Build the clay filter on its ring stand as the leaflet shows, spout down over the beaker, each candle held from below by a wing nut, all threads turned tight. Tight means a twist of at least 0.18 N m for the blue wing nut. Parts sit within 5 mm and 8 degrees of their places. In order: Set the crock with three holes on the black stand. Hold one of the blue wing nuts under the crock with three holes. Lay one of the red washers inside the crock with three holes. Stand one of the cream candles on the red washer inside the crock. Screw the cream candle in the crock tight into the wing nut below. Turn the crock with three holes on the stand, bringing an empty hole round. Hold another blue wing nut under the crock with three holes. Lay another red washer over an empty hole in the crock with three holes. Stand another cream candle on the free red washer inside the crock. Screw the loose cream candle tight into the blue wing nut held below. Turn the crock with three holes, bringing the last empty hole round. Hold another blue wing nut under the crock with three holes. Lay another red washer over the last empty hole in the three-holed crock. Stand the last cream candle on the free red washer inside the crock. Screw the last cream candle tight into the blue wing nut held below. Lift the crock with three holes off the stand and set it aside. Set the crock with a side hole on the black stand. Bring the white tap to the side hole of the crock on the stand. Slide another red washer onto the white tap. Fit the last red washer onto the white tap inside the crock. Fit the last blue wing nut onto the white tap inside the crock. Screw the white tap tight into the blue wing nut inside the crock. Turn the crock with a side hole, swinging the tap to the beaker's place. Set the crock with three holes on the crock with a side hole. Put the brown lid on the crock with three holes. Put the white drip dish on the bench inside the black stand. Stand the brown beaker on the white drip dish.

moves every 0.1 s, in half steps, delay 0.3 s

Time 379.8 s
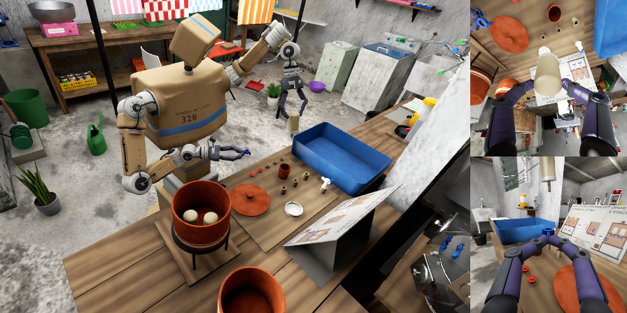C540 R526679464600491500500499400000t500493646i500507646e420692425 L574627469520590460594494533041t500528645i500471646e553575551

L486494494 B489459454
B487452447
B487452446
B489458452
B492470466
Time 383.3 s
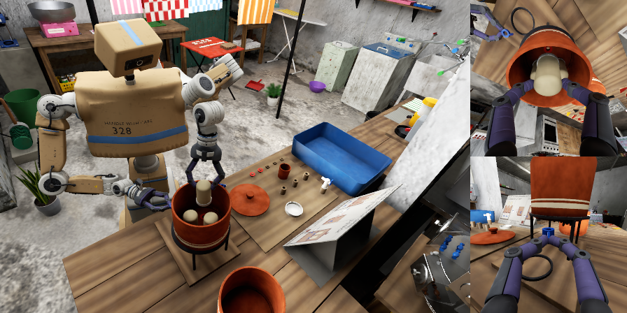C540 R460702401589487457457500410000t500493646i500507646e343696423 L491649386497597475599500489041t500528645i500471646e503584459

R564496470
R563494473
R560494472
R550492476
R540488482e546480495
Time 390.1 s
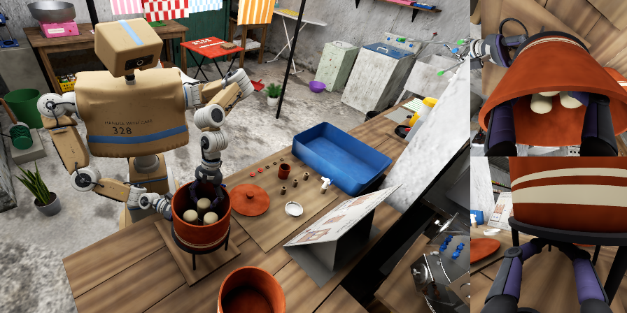C540 R487700388589488457456499410000t500493646i500506645e372690424 L492672386491597477593500464044t500530645i500470646e513594456

hold
L496496501507484499500t500499500i500499500
L494496502514468498500t500499500i500499500
Ri500463473 L493496501517456499500
L496496501519450497500t500501500
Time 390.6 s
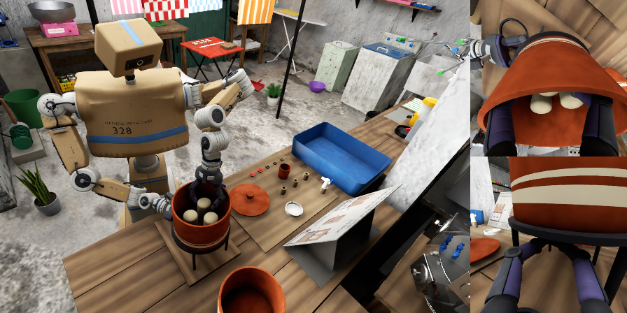C540 R487700388589488457456499410000t500493646i500506645e372690424 L492672386491597478595501468050t500534645i500467646e512595455

L497494500521446498500
L497494500520448499500t500501501
L496496501517454499500
L497496503514464498500e436514473
L497496503509478498500
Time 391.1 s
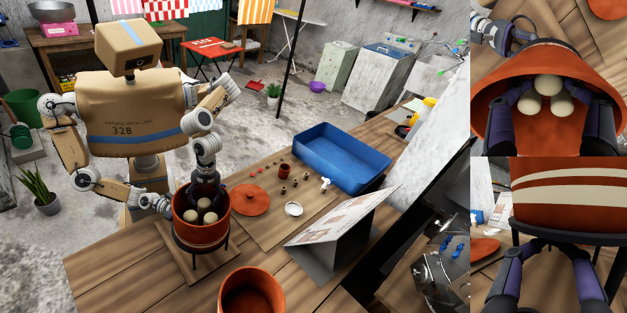C540 R487700388589488457457499410000t500493646i500506645e372690424 L492671386498600494599502512051t500534645i500467646e498597446

Lt500501500
hold
hold
hold
hold
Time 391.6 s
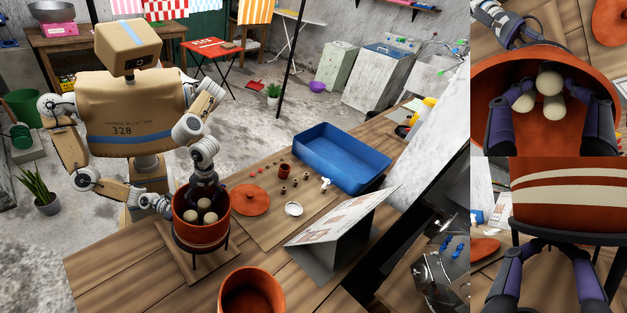C540 R487700388589488457457499410000t500493646i500506645e372690424 L491671386500600500595500530052t500535646i500467646e489598443

L500498506
hold
L500498506
hold
L500498506
Lt500495500i500504501
L501498507498498501500t500492499i500510499
L502496506498504501500t500482495i500525493
L501496504497544500500t500480494i500529490
R498496501 L500496503497586500500t500488497i500519495
L498496504498608501500t500492498i500514497e498492504
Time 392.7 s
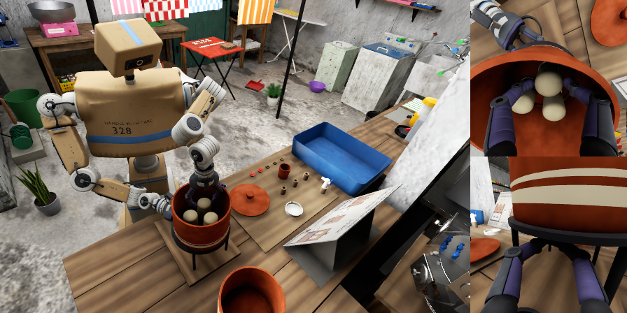C540 R487700388589488457457499410000t500493646i500506645e372690424 L492671387500600500596500530044t500530646i500470646e490598444

L498496504500608500500t500494499i500510498
L497496503500570500500t500498499i500504499e495502497
L495496504500522500500t500501500i500499500
L497498503500458500500t500502500i500497500
L498498504500412500500i500498500
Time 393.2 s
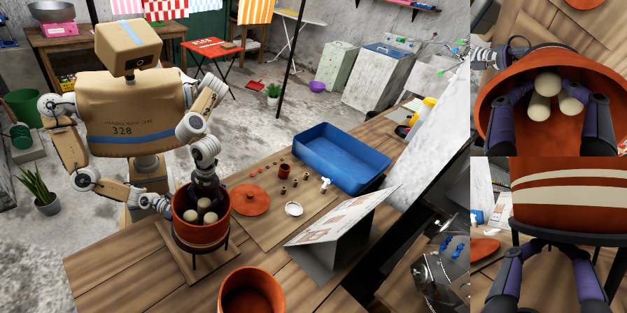C540 R487700388589488457456499410000t500493646i500506645e372690424 L492671387500600500588500452043t500530646i500470646e491595446

L498498504500388500500e495520488
L498498504500394500500e495512494
L498498504500432500500t500492499i500512498
L498498504500478500500t500483496i500524494
L500498506500540500500t500479493i500532489
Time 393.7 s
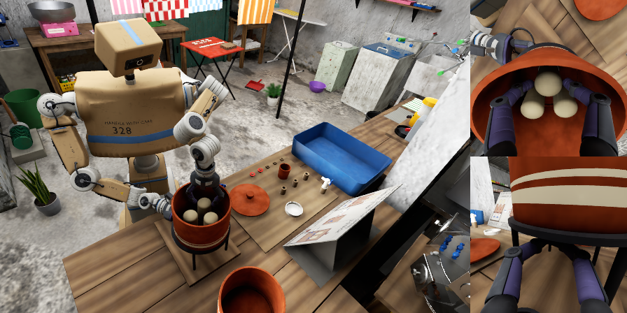C540 R487700388589488457457499410000t500493646i500506645e372690424 L492671387500600500599500510048t500532646i500468646e491598444

L500498506500588500500t500483495i500525492
L498498504500612500500t500486496i500520494
L497498503500606500500t500491498i500513497e500498503
L497498503499570498500t500497499i500505499
L497498503500522500500t500501500i500499500
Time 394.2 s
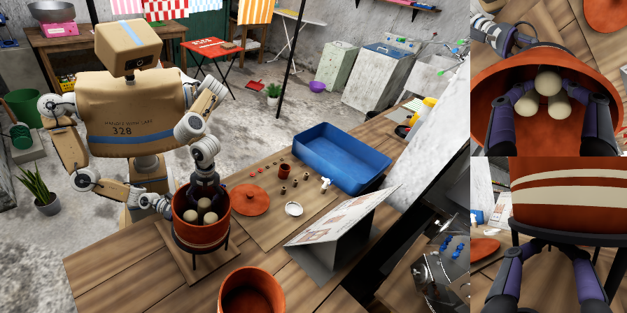C540 R487700388589488457457499410000t500493646i500506645e372690424 L492671387500600500600500490042t500529646i500471646e491595445

L498498504500460500500t500503500i500497500
L498498504500412500500i500498500
L498498504500390500500
L498498504500392500500e496512493
L498498504500430500500t500491498i500513497
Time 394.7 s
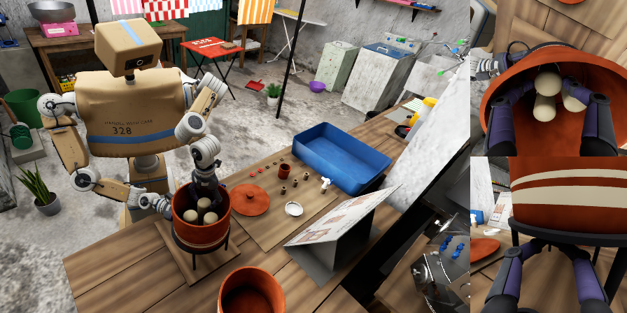C540 R487700388589488457457499410000t500493646i500506645e372690424 L492671387500600500595500470047t500532646i500468646e491597444

L497498505500480500500t500481495i500527492
L500498506500540500500t500476492i500536487
L500498506498588501500t500480494i500530490
L498498504498612501500t500482495i500525493
R498496501t500526484 L498498504500606500500t500488497i500517496e496498501
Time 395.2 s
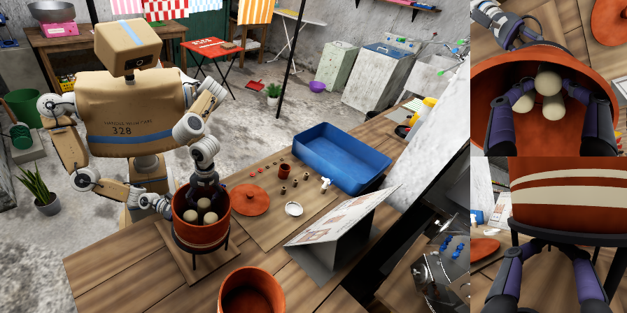C540 R486700388589488457457499410000t500493646i500506645e372690424 L492671386500600500597500526042t500529645i500471646e491597444

L497498503499568498500t500496499i500506499
L497498503500522500500t500501500i500499500
L498498504500458500500t500503500i500498500
L500498503500410500500
L500498503500390500500
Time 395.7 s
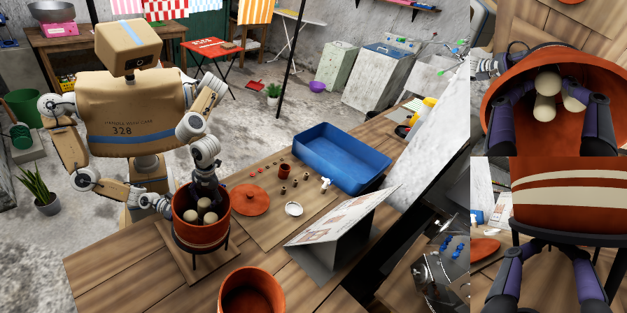C540 R487700388589488457457499410000t500493646i500506645e372690424 L492671387500600500587500451043t500530645i500470646e491595446

L497498503500394500500e495514491
L497498505500432500500t500491499i500513498
L497498505500480500500t500482495i500527492
L500498506500540500500t500476492i500536486
L501498504500588500500t500480494i500529490
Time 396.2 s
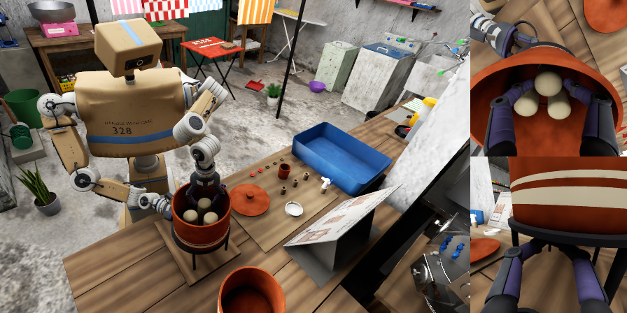C540 R487700388589488457457499410000t500493646i500507645e372690424 L492671386500600499597500525047t500532645i500468646e491598444

L500498506500612500500t500483495i500525492
L498498504500606500500t500486497i500521495e500498503
R498496501 L497498503498566501500t500489498i500517496
L497498503500526500500t500490498i500515496
Lt500491498i500513497
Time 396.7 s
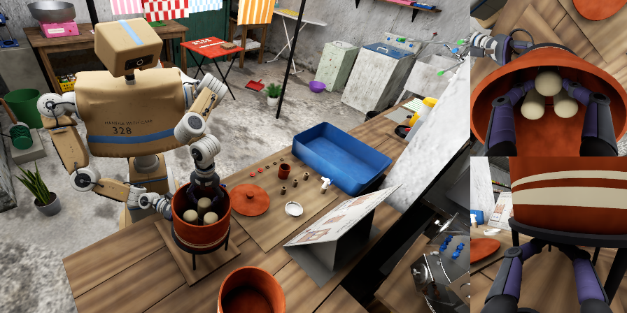C540 R487700388589488457457499410000t500493646i500506645e372690424 L492671387500600500592500461042t500530645i500471646e491595445

Lt500493499i500511498
Lt500495499i500508498
Lt500498500i500503500
L498498501498492501500t500501500i500499500
L497498500498454501500t500502500i500497500
L497500503500412500500
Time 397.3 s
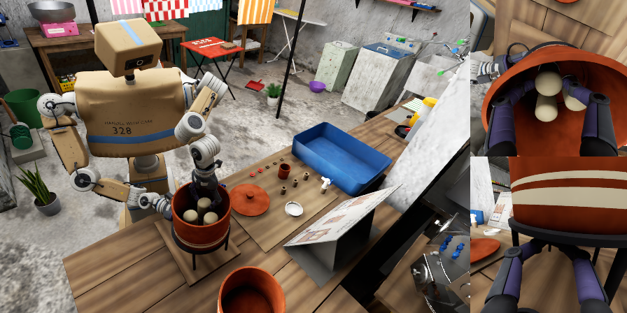C540 R487700388589488457457499410000t500493646i500506645e372690424 L492671387500600500587500451044t500531646i500471646e491595445

L498498504500388500500e491522484
L498498504500394500500i500501500e492512491
L498498504500432500500t500494499i500509498
L497498505500480500500t500497500i500503500
L498498504500540500500t500491498i500512497
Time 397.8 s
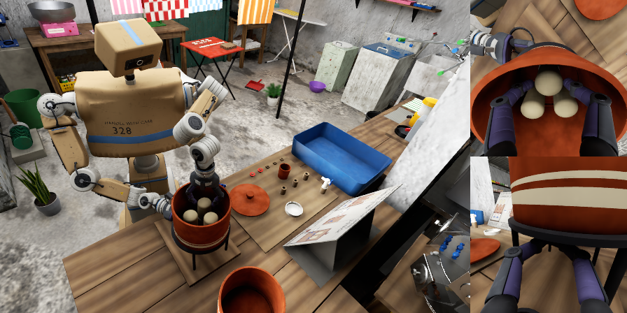C540 R487700388589488457457499410000t500493646i500507645e372690424 L492671386500600499599500511049t500533646i500468647e491598444

L498498504500588500500t500487497i500519495
L498498504500612500500
L498498504500608500500t500491498i500514497e498498501
L498498504500568500500t500497499i500504499
L497498503500518500500t500501500i500498500
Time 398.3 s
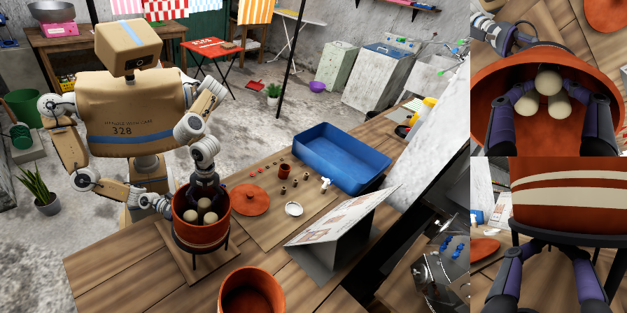C540 R487700388589488457457499410000t500493646i500506645e372690424 L492671386500600500599500489042t500530646i500471646e490596445

L497498503500458500500t500503500i500497500
L498498504500412500500t500502500
L498498504500392500500e497518490
L498498504500394500500
L497498505500430500500t500491498i500514497e496506495
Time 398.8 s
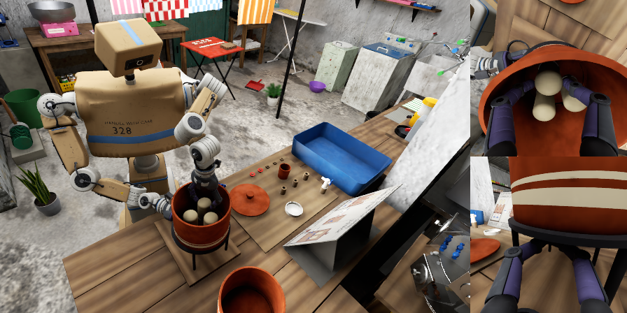C540 R487700388589488457457499410000t500493646i500507645e372690424 L492671386500600500596500471047t500532646i500469646e490597444

L497498505500480500500t500497500i500502500
L500498506500540500500t500491498i500513497
L501498504499588498500t500483495i500525492
L498498504499610498500t500479494i500530490e498492504
L498498504500608500500t500486496i500521494
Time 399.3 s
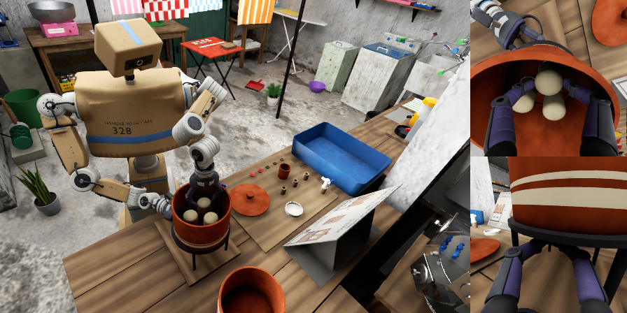C540 R487700388589488457457499410000t500493646i500506645e372690424 L492671386500600500597500526045t500531646i500470646e490597444

L497498503500568500500t500496499i500507499
L497496503500522500500t500502500i500498500
L497498503500460500500t500502500i500497500
L500498503500412500500i500498500
L498498504500388500500
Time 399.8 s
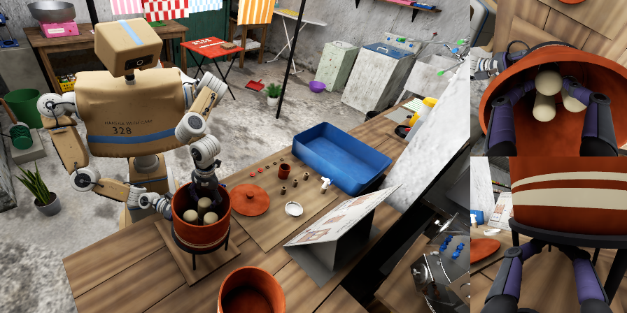C540 R487700388589488457457499410000t500493646i500506645e372690424 L492671386500600500588500452044t500531645i500471646e490595446

L498498504500392500500t500501501e497516490
L498498504500430500500t500491499i500514498
L498498504500480500500t500481495i500528492
L498498504500540500500t500474491i500537485
L498498504500588500500t500480494i500529490
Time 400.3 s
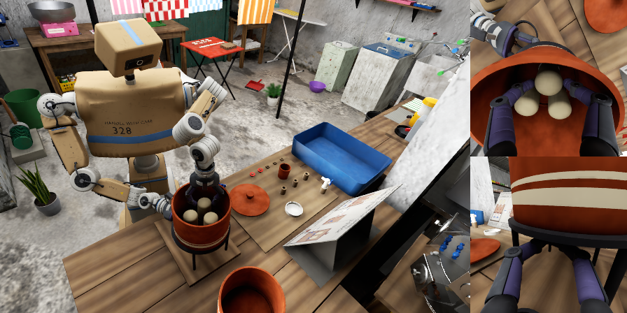C540 R487700388589488457457499410000t500493646i500506645e372690424 L492671386500600500597500526047t500532646i500469646e490598443

R498496501 L498498504500610500500t500483496i500524493
L498498504499606498500t500489497i500516496e500496503
L498498504499572498500t500496499i500506499
L498498504500520500500t500501500i500499500
L498498504500460500500t500503500i500498500
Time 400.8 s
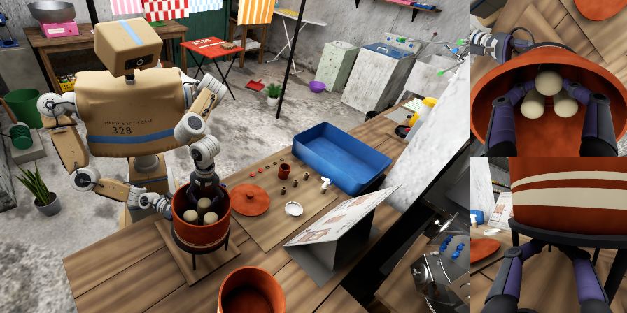C540 R487700388589488457457499410000t500493646i500506645e372690424 L492671386500600500595500470042t500530646i500472646e490595445

L497498503498412501500t500502500i500498500
L497498503498390501500
Ri500464474 L498498504501392502500e492514491
L498498504502432499500t500491499i500513498
L500498506502480499500t500497500i500502500
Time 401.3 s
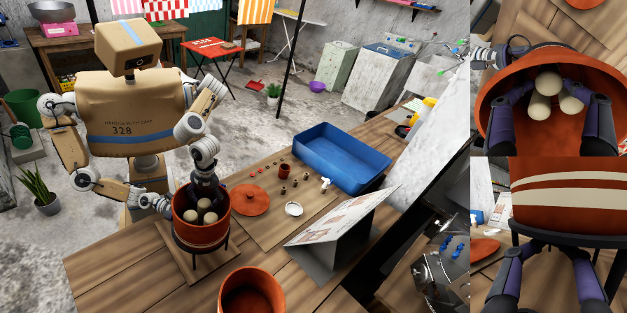C540 R487700388589488457457499410000t500493646i500507645e372690424 L492671386500600499600500491047t500533646i500469646e491598444

L500498506500540500500t500493499i500511498
L498498504498588501500t500484496i500523493
L498498504500612500500t500482495i500527491
L498498504500608500500t500484496i500524493e497498503
L497498503500568500500t500488497i500518495
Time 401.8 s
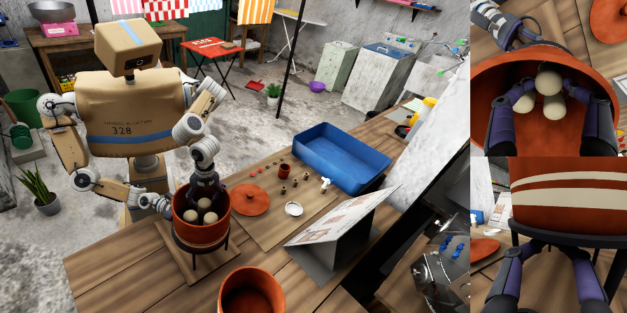C540 R487700388589488457457499410000t500493646i500507645e372690424 L492671386500600500599500511043t500531646i500471646e490597444

R498496501 L497498503t500490498i500514497
Lt500493499i500511498
Lt500494499i500509498
Lt500496499i500507499
L498498504498502501500t500498500i500502500
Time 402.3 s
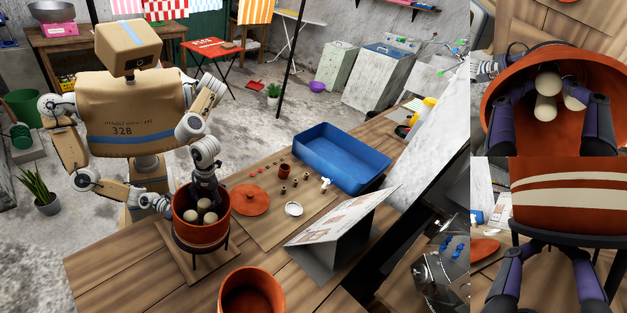C540 R487700388589488457456499410000t500493646i500507645e371690424 L492671386500600500587500451042t500530646i500471646e490595445

L498498504498496501500t500501500i500499500
L498498504500456500500t500503500i500497500
L497498503500412500500
L497498503500392500500
L498498504500394500500t500499500i500501500e494514490
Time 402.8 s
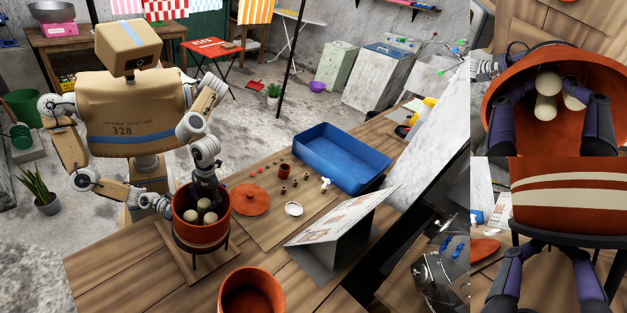C540 R487700388589488457457499410000t500493646i500507645e371690424 L492671386500600500595500470048t500533646i500469647e491596445

L498498504500432500500t500493499i500510498
L497498505500480500500t500496500i500503500
L497500505500540500500t500493499i500511498
L500498506500588500500t500487497i500519495
L500498506500612500500t500486496i500521494
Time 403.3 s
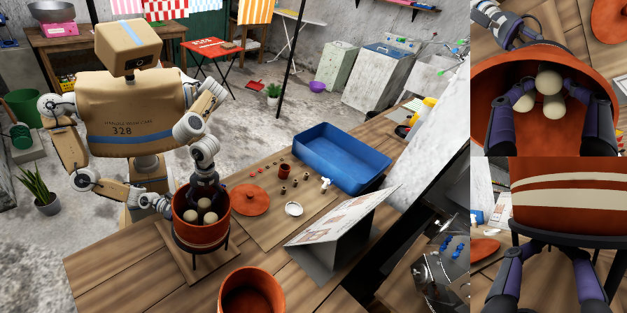C540 R487700388589488457457499410000t500493646i500507645e371690424 L492671386500600499596500529044t500532646i500471646e491598444

L498498504500606500500t500491498i500514497e496496501
L497498503500570500500t500497499i500504499
L497498503500520500500t500502500i500498500
L498498501499460498500t500503500i500497500
L500498503500412500500
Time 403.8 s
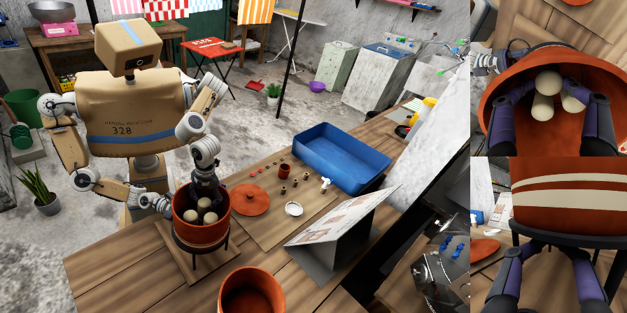C540 R487700388589488457457499410000t500493646i500507645e372690424 L492671386499600500588500452043t500531646i500471647e491595445

L498498504500390500500
L497498505500394500500t500499500i500501500e496512493
L497498505500430500500t500493499i500510498
L498498504500478500500t500496500i500502500
L498498504500540500500t500494499i500511498
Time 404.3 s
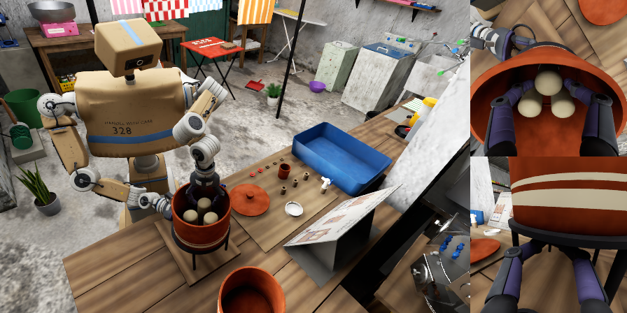C540 R487700388589488457457499410000t500493646i500507645e371690424 L492671386500600499598500518049t500534646i500468647e491598444

L498498504500588500500t500487497i500520495
L500498506500610500500t500486496i500522493
L498498504500606500500t500490498i500515496e500496503
L498498504500570500500t500497499i500504499
L497498503500520500500t500502500i500498500
